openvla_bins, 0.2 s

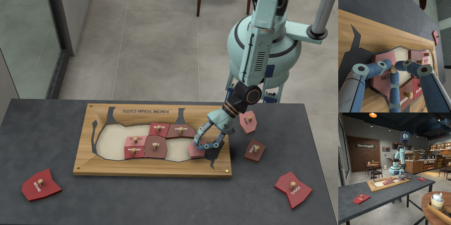R 104 111 1452, -67 73 13, -73 -68 6, 11, tips 0 -15 146, 9 5 145, -14 8 146. Base. Camera 1194, 0 -67 -74

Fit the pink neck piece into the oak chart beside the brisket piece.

128 130 130 128 128 128 0 128 128 128 128 128 128 128 128 128 128 128 128
